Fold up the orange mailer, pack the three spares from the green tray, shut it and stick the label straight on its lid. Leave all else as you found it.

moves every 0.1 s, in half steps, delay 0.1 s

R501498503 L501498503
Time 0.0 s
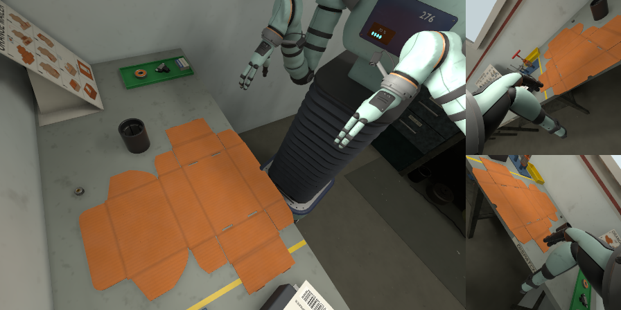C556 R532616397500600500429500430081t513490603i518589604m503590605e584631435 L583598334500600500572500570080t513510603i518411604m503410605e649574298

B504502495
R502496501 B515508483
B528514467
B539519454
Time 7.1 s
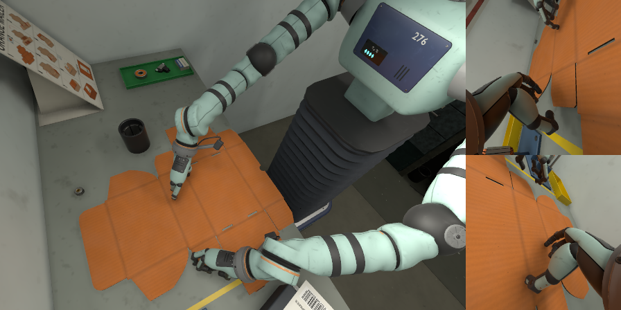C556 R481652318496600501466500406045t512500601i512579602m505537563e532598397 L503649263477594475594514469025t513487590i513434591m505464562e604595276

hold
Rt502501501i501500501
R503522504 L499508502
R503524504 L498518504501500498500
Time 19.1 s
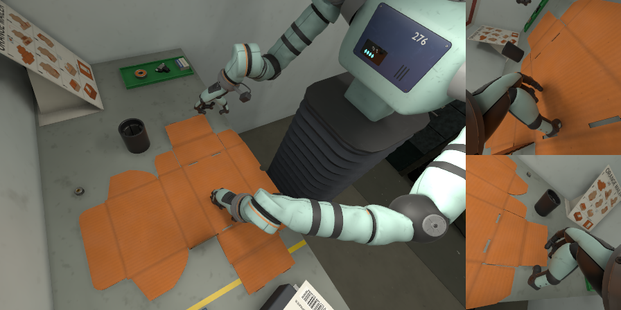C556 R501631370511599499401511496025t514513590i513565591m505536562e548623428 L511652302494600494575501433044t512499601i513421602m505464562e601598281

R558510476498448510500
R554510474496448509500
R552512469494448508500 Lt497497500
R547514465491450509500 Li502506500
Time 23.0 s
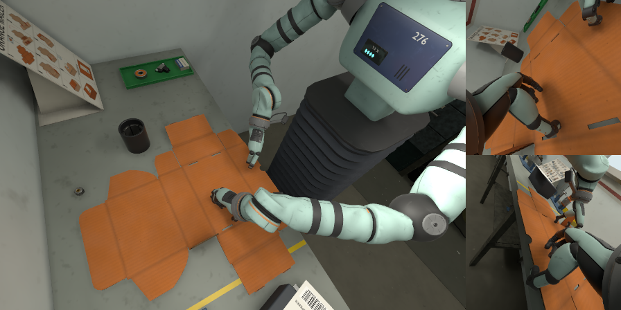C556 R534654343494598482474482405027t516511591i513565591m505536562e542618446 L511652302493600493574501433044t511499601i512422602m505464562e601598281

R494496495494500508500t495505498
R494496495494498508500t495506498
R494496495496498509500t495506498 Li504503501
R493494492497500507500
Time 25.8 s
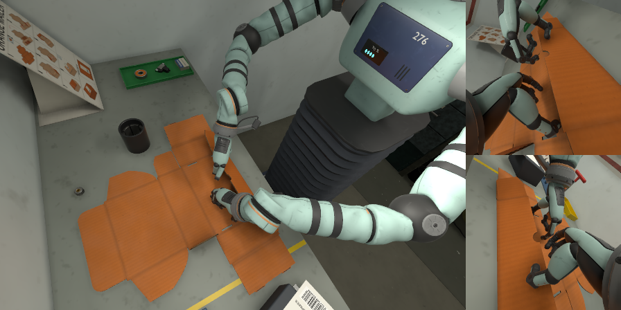C556 R508645328500600497474497404025t517513590i513565591m505537562e523600425 L511652302494600493574500433044t511499601i513421602m505464562e600598282

R490524498503500499500 Lt500497501
R492522498t497499500
hold
Rt496499501 Lt501498500
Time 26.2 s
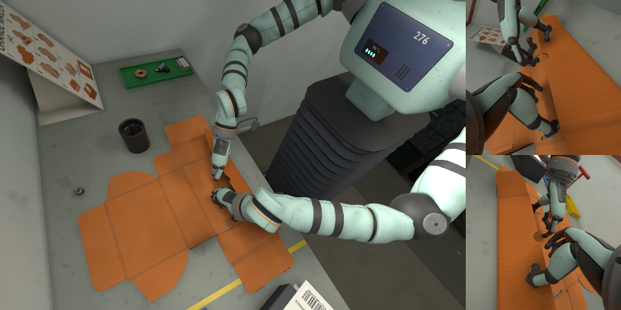C556 R508646328500600500473500404025t517513590i513565591m505537562e523599423 L512652302493600493574500433043t509498602i512421602m505464562e600598282

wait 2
Lt500498500i504506501
Lt500499500
Li504506500
Rt496499501
Lt500499500
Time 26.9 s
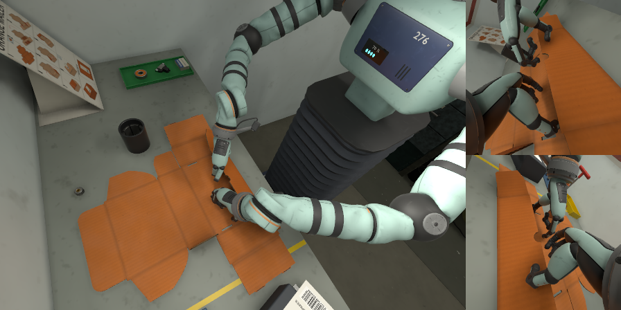C556 R508646328500600500473500404025t517513590i513565591m505537562e523599423 L511652302493600493574501433044t509499601i512421602m505464562e600598282

Rt495499501
hold
Rt494499501
hold
Rt494499501 Li502505501
Rt493499501 Li502505502
Lt501499501
R491520500 L500526496
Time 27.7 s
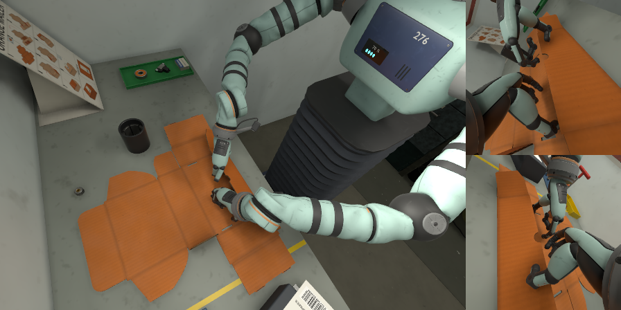C556 R508646328500600500473500404025t516513590i513565591m505537562e523599423 L511652303493600493574500433044t509499601i513422601m505464562e600598282

hold
Rt493500500 Lt501500500i502505501
hold
hold
hold
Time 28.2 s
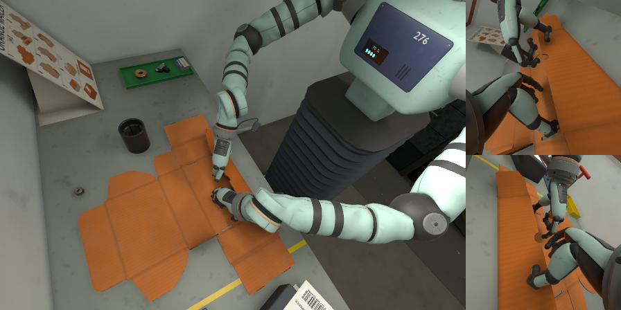C556 R508646328500600500473500404025t515513590i513565591m505537562e523599422 L512652302493600494574501433043t509499601i513422602m505464562e600598282

Rt493500501
Lt500501500
Li501504500
hold
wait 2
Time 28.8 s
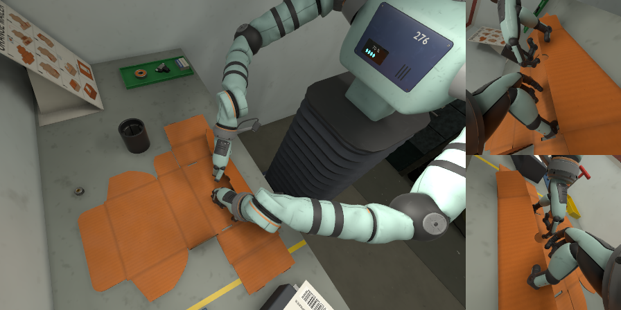C556 R508646328500600500473500404025t515513590i513565591m505537562e523599422 L512652303493600494574501433044t509499601i513422602m505464562e600598282

Lt501500501
hold
Lt502500501
Li502504501
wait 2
Li502503502
Li501503502
hold
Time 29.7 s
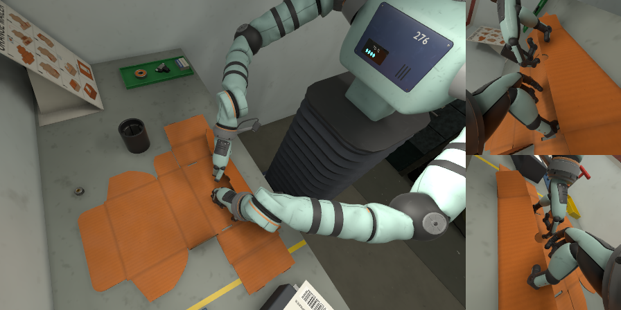C556 R508646328500600500473500404025t515513590i513565591m505537562e523599422 L512652303494600493574500433043t509499601i513422602m505464562e600598282

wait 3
Lt502502500
Lt501502500
Li502503500
hold
Li502502500
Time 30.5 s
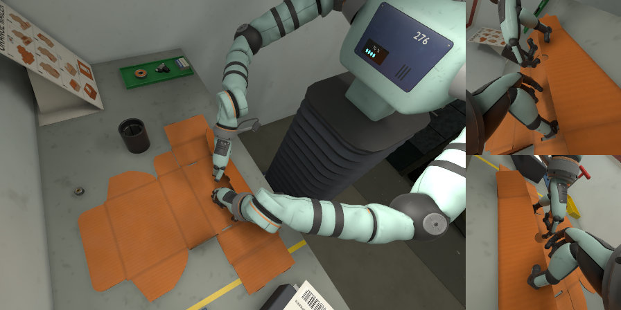C556 R508646328500600500473500404025t515513590i513565591m505537562e523599422 L512652303493600494574501433044t509499601i513422602m505464562e601598282

hold
hold
Lt502501501
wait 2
L500526496501500498500t502501500
hold
Li501502501
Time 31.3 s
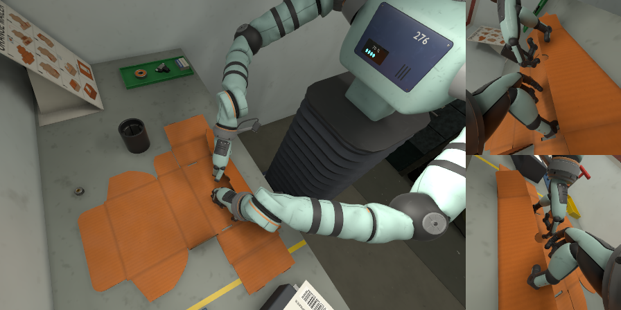C556 R508646328500600500473500404025t515513590i513565591m505537562e523599422 L512652303494600493574500433044t509499601i513422602m505464562e600598282

Lt503501500
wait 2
Lt504501501
hold
R492514503t491496502i499503500 Li501502502
R506490511490498502500t491490506i499509505
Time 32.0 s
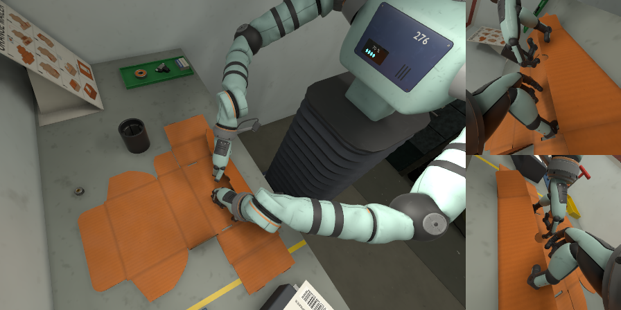C556 R508646328500600500473500404025t515513590i513565591m505537562e523599423 L512652303493600494574501433044t509499601i513422602m505464562e600598282

R523462522480496504500t488482510i499512510
R536446523480496504500t491483509 Lt504500501i501501501
R536442517490494502500i501505505 Lt503500500
R514448493503484499500t499497502 Li500499500
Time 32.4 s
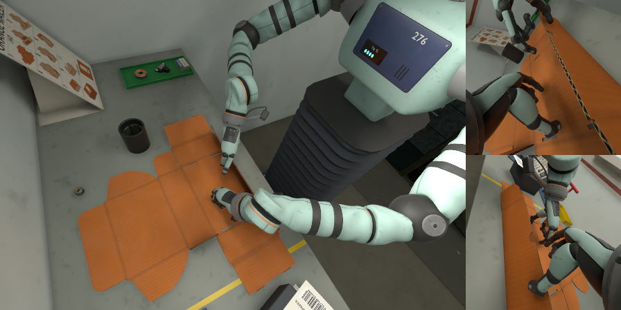C556 R514637332497599490475489404050t503495601i512578601m505537562e523600431 L511651303493600494574501433044t510500601i514423603m505464562e601598281

R486458469513478495500t502502501 L503524493i499499500
R469488457513480495500t504504501 L507496486
R466520460508484497500t508505500 L510464474t502500501
R481546475504490500500t508505499 L512430464
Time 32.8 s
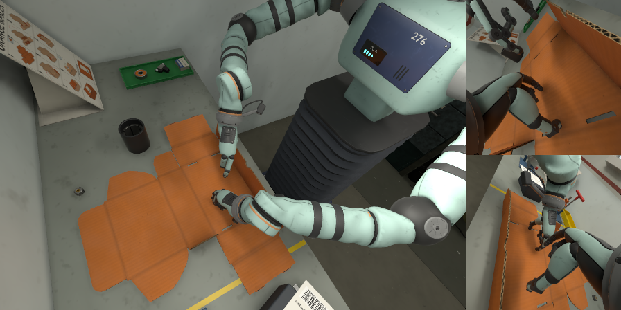C556 R511633326501600497489497401049t506496603i513579602m505537562e519593425 L512650300494600494574500433044t513500601i513421603m505464562e601598280

R498562495 L518416457499500502500i500500499
R505562503t502502499 L509424453499502506500
R506556505 L492442450499502513500t500500499
R503544504 L468464445499504522500
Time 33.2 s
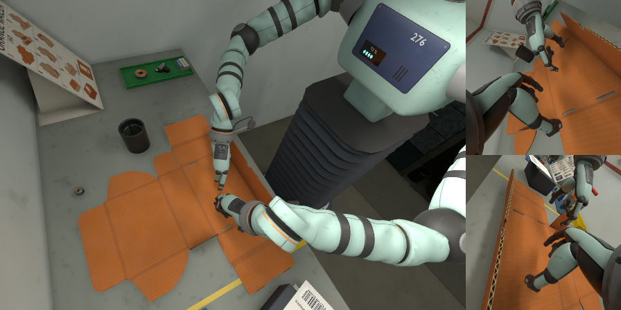C556 R509644324501600499492499400045t512500601i513579602m505537562e522596420 L513636291492599494574502432044t512500602i513422602m505464562e605591273

R499534502 L451482444499506526500
R500528500 L447488444499506530500
R502524501 L450490450497504530500
R503524504 L470496470498502519500
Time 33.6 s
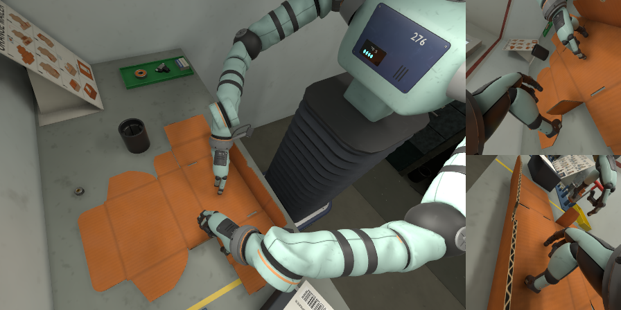C556 R509652323500600499492499400046t512499601i513579602m505537562e524600419 L502630277470595494569517429044t512500601i513422602m505464562e601590275

hold
Ri500499500
Rt502501500
Rt501502500
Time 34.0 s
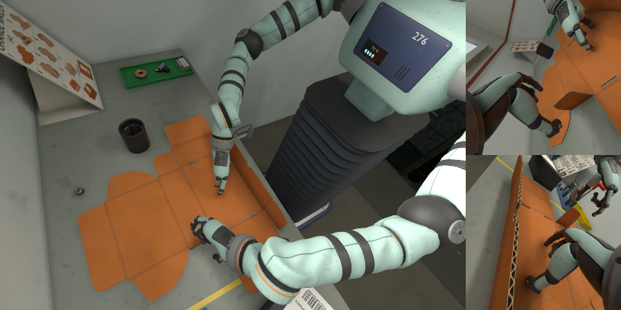C556 R509652324500600500492500400046t511499601i513579602m505537562e524599418 L500630275465593494567520429044t513500601i513422602m505464562e598590277

R500522504t501502501 Lt500502501i500498501m500500503
Rt502502501i500498501 Lt500504503i502495503m499496519
Lt501507503i503493503m498477536
Rt503502500 Lt502508502i504495502m498456537
Rt502503500 Lt500506500i503495500m499456522
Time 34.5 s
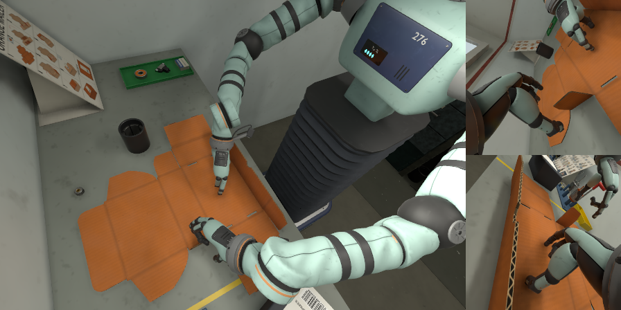C556 R509652324500600500492500400046t511499601i513579602m505537562e524599417 L500630275465593494567520429054t513504603i515416604m504459583e598590277

Lm500468506
Rt503503500 L498498499m500484500
Rt502503500i500497500
Rt502503501 L498500499t500498501i500503501m500504500
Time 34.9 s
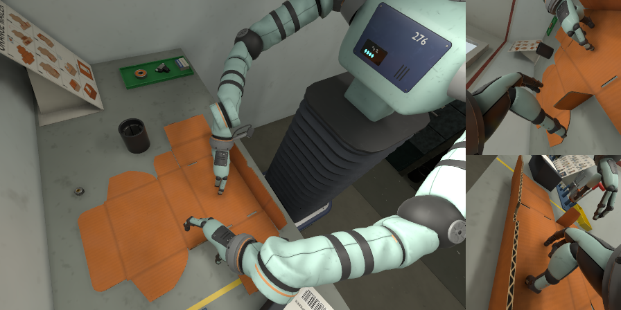C556 R509652324500600499492499400046t511500601i513580602m505537562e524600418 L500630275465593494567520429080t513510603i518411604m503413605e598590277

R501524503 L497506501t500492501i500508501m500512500
Rt503503500 L497512501t500488501i500511501m500512500
R502528505 L497516501t500489501i500512500m500512500
Ri500496501 L498516504t500491500i500511500m500512500
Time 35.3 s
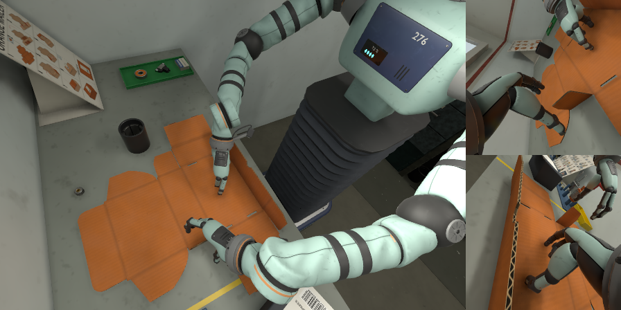C556 R509652324500600500492500400046t511499601i513579602m505537562e524599417 L499631275465593493567520429071t513504604i518419606m503421605e598590278

Rt503504500 L498514504i500511500m500512500
L497514501498500499500t500497498i500512500m500512500
Rt502504501i500495501 L496514500t500493499i500512500m500512500
Rt502505501 L496514503t500489500i500512500m500512500
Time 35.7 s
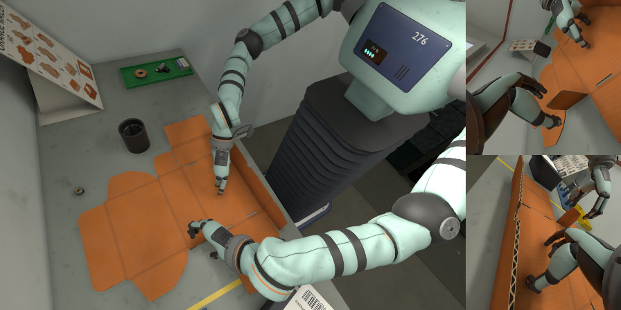C556 R509652324500600500492500400046t511500600i512580602m505537562e524600418 L499635276465594493567520429047t513495605i517433606m503436605e597591279

Rt501505501i500494501 L496514503t500488500i500513500
Rt502505500 L497514501t500489500i500506500m500506500
L497514501t500489500i500505500m500504500
Rt501505500 L496514500t500489500
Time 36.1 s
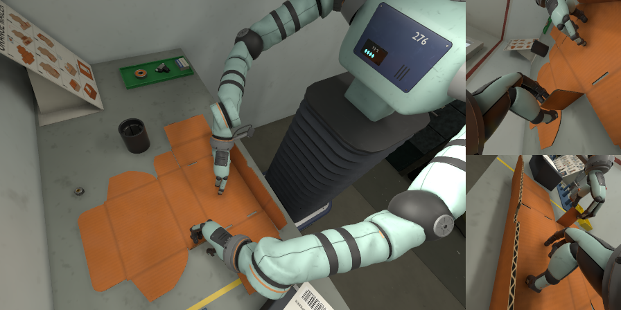C556 R509652324500600500492500400045t511500601i512580602m505537562e524599417 L499638276465593493567520428022t513482605i517447606m503448605e596592281

Rt500505500i501493501 L495508502498498499500t501491497i500509497m500505498
L496502503496498498500t500499500i500501500m500500499
Rt499506500i501492501 L496500503497498496500t500499500i500501500m501500500
L495500502497498496500t501486496i500508497m500504499
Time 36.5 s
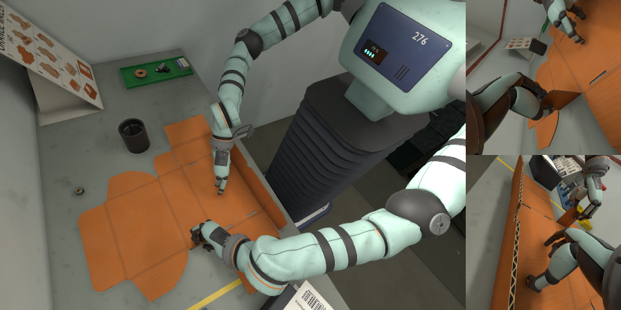C556 R509652324500600500492500400045t511500601i512580602m505537562e524599417 L499640277466594491568518429006t513472603i518453604m503452604e596593282

Lt500500501i500498500m500499501
Rt499506500i501492501 Lt499502501i500496501
Lt499504502i500494502
Ri501491501
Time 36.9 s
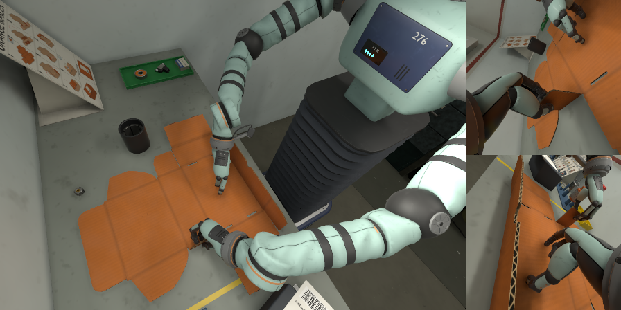C556 R509652324500600500491500400045t510501601i512580602m505537562e524599417 L498640277467594490569516429006t513470604i518452605m503451605e596592282

Ri501491500 Li500499500
Lt500495500i500504500m500503500
Rt499505499 Lt500492500i500506500m500505500
Li500506500m500505500
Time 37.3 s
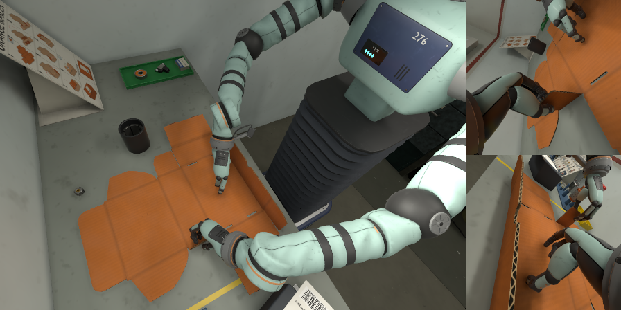C556 R509652324500600500491500400043t510501601i513577602m505537562e524599417 L498640277467594490569516429008t512471605i518450606m503451605e596592282

Rt499505500i501495501 Lt500497499i500505499m500502499
Lt501489495i499506497m500504497
Rt499505500i501496501 Lt503480491i499510495m500507496
Rt500505500 L499498502501500498500t504474488i499513493m501509496
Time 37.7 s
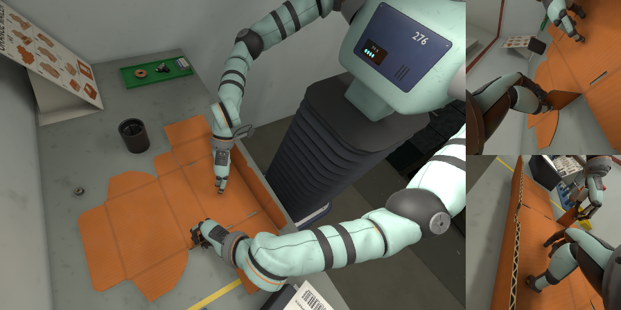C556 R509652324500600500491500400043t510501601i513576602m505537562e524600418 L498640277467594490569516429001t512468606i518456605m503453606e596592282

Rt499505500i501497501 L507486512496500494500m501509496
L519478525494498489500
Ri501498501 L529480529496496489500
L535484529498498490500
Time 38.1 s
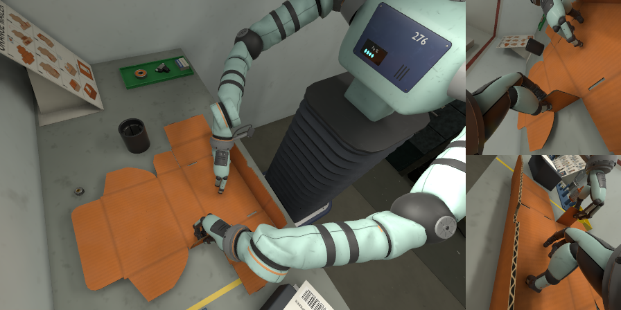C556 R509652324500600500491500400043t511500601i513576602m505537562e524600418 L501638280471595487570511429000t511466604i516457604m504453605e598593279

Ri500499501 L537490530502500492500e533498471
Ri500500501 L538496531503500493500e533502476
Rt499505500 L539506529505500494500e532508484
Ri500501501 L536514526505500494500
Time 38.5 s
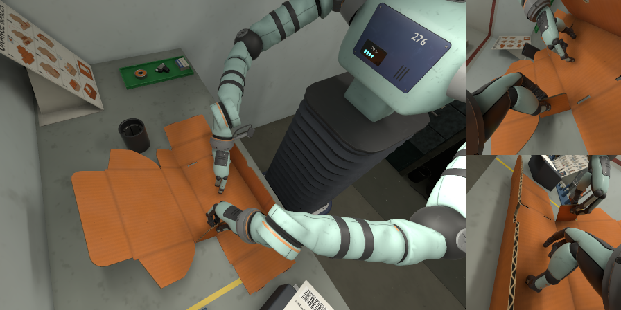C556 R509652324500600500491500400043t511500601i513576602m505537562e524600418 L509636287477596486571507430000t509465604i515456605m504453605e606593273

Ri500501500 L536522523506502492500t509478489i501514493m500509495
Ri500502500 L533526520506502492500
Rt499504500i500502500 L520518509503500493500
Ri500502500 L505508503
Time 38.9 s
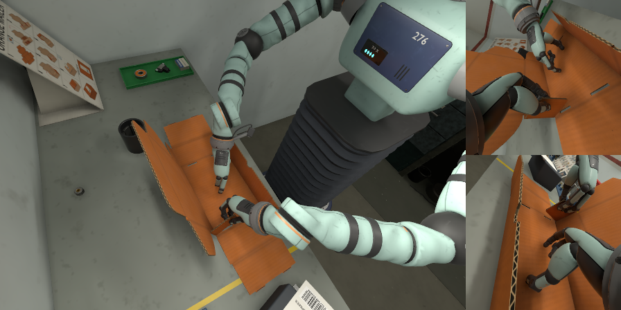C556 R509652324500600500491500400043t510501601i513577602m505537562e524600418 L517640292480597489571506430000t509465604i518457605m503454604e612596272

Rt499503500i500503500 Lt510477489i498512494m501508497
hold
hold
Ri500504500
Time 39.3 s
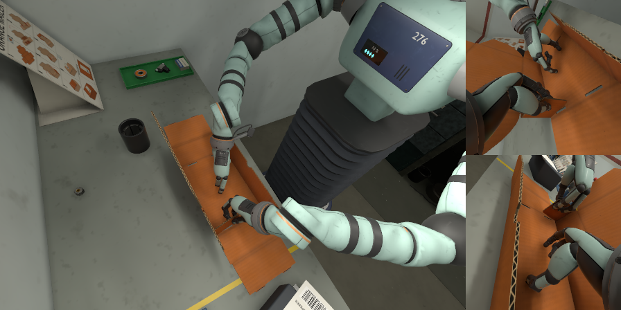C556 R509652324500600500491500400043t510501601i513577602m505537562e524600418 L517641292482598489572506430000t509465604i522458604m504454605e612596271

L499504502t510476489i494512494m500508496
Ri500505500 L501514503
Rt499502500 L502524501
R499530502i500505500 L499530497t512476488
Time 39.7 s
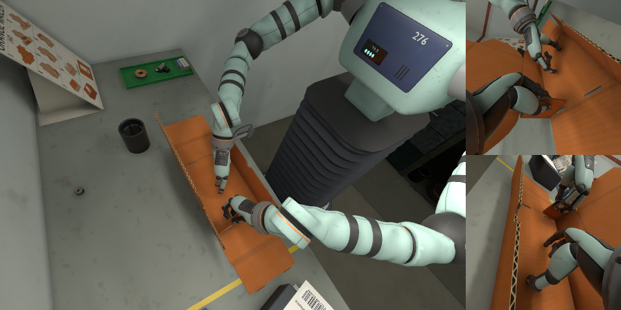C556 R509652324500600500491500400043t510501601i513577602m505537562e524600418 L518641293482598489572506430000t510465604i518457605m503454604e612596272

L496534494
L495538491
Rt500499500 L495544491t505477489m500507498
L495548491502500496500
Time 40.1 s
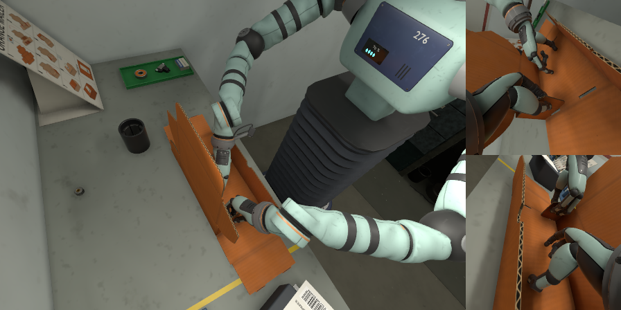C556 R510652324499600500492500400043t509503601i512580602m505537562e525600418 L518644293481598489571506430000t511465604i516456605m503454604e612598273

L497546492
Rt501499501i501502500 L497538492
hold
hold
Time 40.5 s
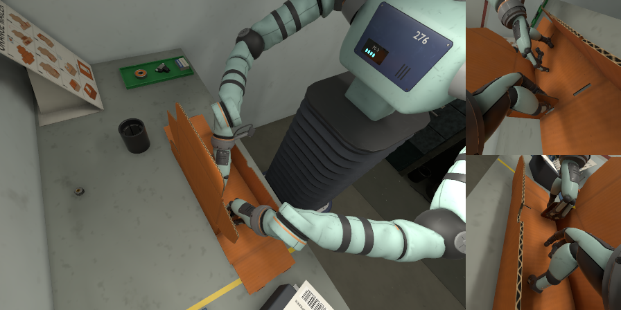C556 R510652324500600499492499400043t509502600i512579602m505537562e525600418 L518648293481598490571507430000t510465604i516456605m502454605e612599274

L490528498t507473486i501517492m502509496
Ri501502500 L486528502500498496500t509463475i500524485m502513493
Ri502502500 L483526508502488496500t510461473i500525484m501513492
Rt502499500 L480526510501478498500
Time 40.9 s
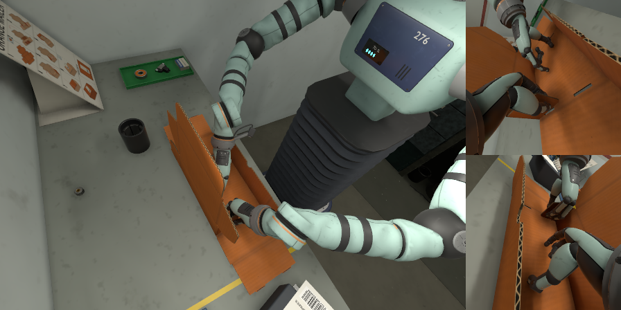C556 R510652324499600500492500400044t509502601i512579602m505537562e525600417 L518649293482598489572506431000t510466604i516458604m503455604e611599275

Ri502501500 L477526511499472497500t510460472
Rt503500500 L477524511502470496500
L476524509502468496500
Rt504500501 L477524507501468498500
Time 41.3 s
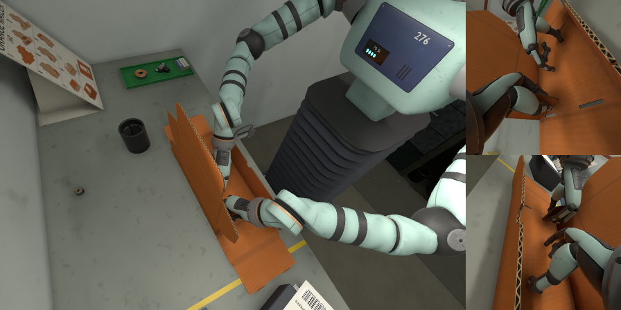C556 R510652324499600499492499400045t508501600i513580602m505537562e525600417 L515649295484598486583506444000t510467604i517459603m505457603e610601276

L480526506500472500500
Rt504500501i501500501 L481526502501476498500
Rt504501501 L487528500501486498500
Ri500499501 L489532499
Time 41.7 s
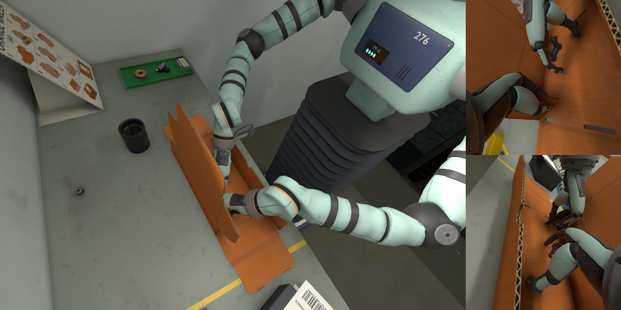C556 R510652324499600500492499400044t509501600i513580602m505537562e525600417 L512649297488598483594506467000t510467604i517459603m505457603e609603279

L492534498
L493536497
Ri501498500
hold
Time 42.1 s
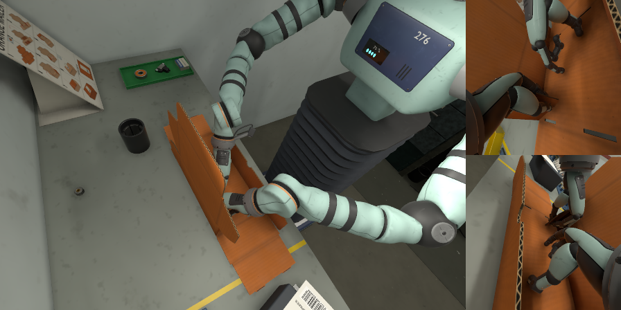C556 R510652324499600499492499400044t509502601i513580602m505537562e525600417 L512649297487598483595507469000t510467604i517459603m505457602e609604280

Rt505500501i501497500
hold
R496522500
R497488501t505501501i500496501
R496450500
R493418501496502498500t502499500i500499500 L495532497
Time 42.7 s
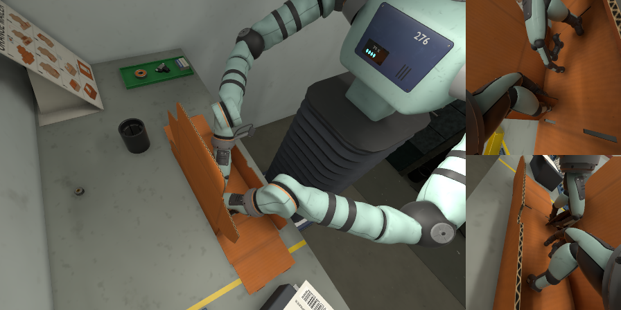C556 R510651324500600500492500400043t512502601i513578602m505537562e524599418 L512649297487598483595507469000t509468604i517460603m505458601e609604280

R493414506496504498500t500498500i500501500 Li498520487m499509497
R492426518495514496500 L496530498
R487442533494524495500t499499500i499502500
R483458550490536493500 L498530499
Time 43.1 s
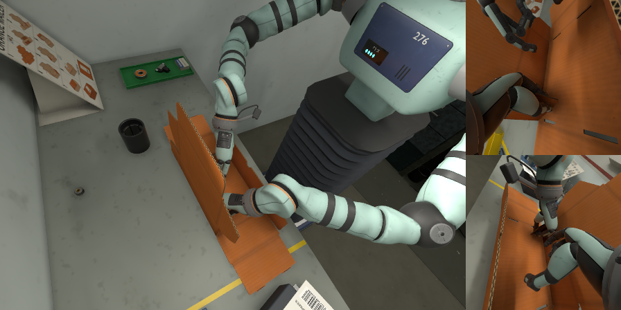C556 R510633327500600497486497401044t513501602i513578602m505537562e519593423 L512649297488598483595507469000t509468604i517461603m505458602e609604280

R482470562489544490500
R479476568489548490500
R479482568488548488500
R478490567487548485500
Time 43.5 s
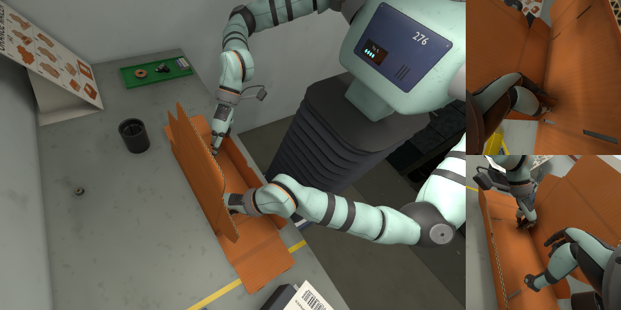C556 R507625339503599487456490411045t513500602i512579602m505537562e519593439 L512650297488598483595507469000t509468604i517461603m504458602e609604280

R476496566487548485500
R474502565488548483500 L500530500
R475506563487546481500
R477508564484546482500
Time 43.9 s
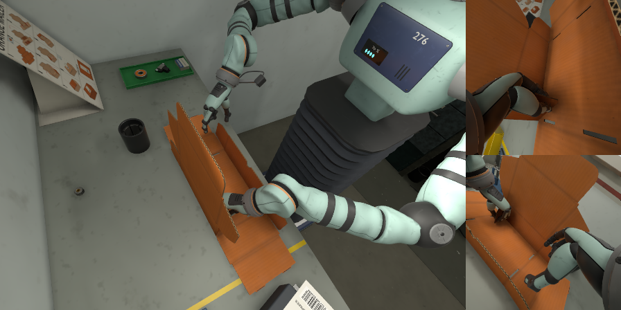C556 R503623352507597476429488431045t513500601i512579602m505537562e523595453 L512650297488598483595507469000t509468604i517461603m504458603e609604280

R480508561488544483500
R487506538493526490500
R491502509497508496500
hold
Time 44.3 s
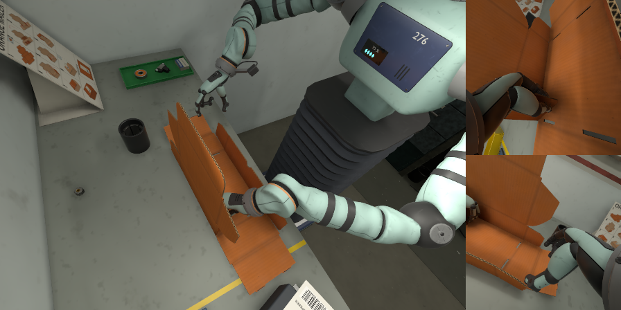C556 R499624366509593463409493460045t513500601i512579602m505537562e529597464 L512650298488598483595507469000t508468604i517460603m504458603e609604280

L501528498
hold
hold
hold
R496502498
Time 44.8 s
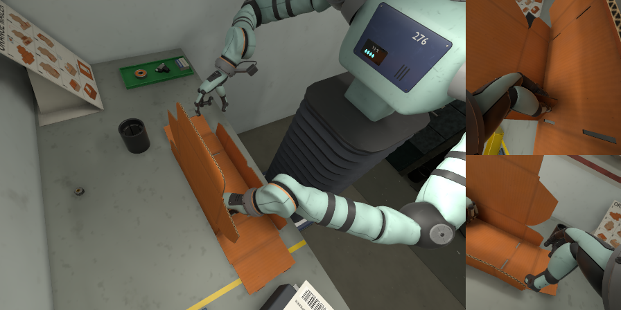C556 R499624366510592463409493460045t513500601i512579602m505537562e529597464 L512650298488598483595507469000t508468604i518460603m504458603e609604280

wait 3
Ri501500500m500500501
Rt500497501i502503502m500501510
Rt500494502i503505503m499512529
Rt501491502i504508502m498531539
Rt501492500i504506500m499548530
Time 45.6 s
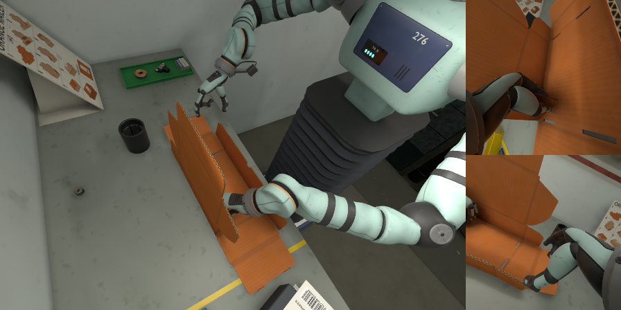C556 R499624366510592463409493460050t513497603i514583604m505538575e529597464 L512650298488598483595507469000t508468604i518460603m504458603e609604280

Rt500496500m500537514
Ri501501500m500523502
Rm500511499
hold
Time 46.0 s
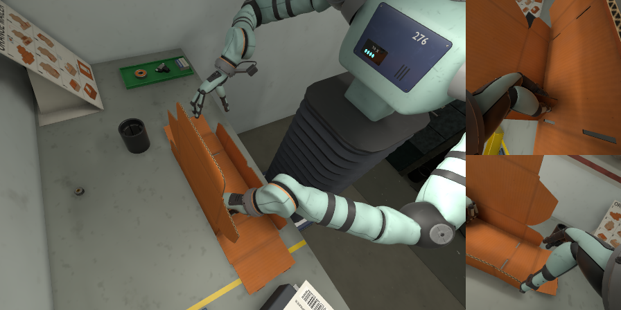C556 R499624366510592463409493460081t513490603i518586605m504584606e529597464 L512650298488598483595507469000t508468604i518460603m504458603e609604280

hold
R495534497496502500500m500501500
R493568497491504500500 L500530500
R495578497491504500500
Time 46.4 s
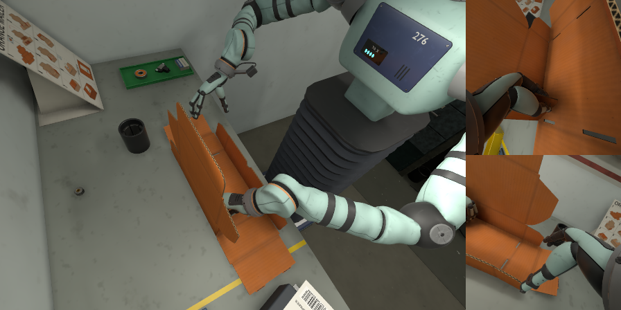C556 R499627366509592461408493461081t513490603i518588605m504590605e531599464 L512650298487598483595507469000t508468604i518460603m504458603e609604280

R493578497491504500500
R487570494491504500500 L501530498
R478556490492506498500
R464532483496512498500
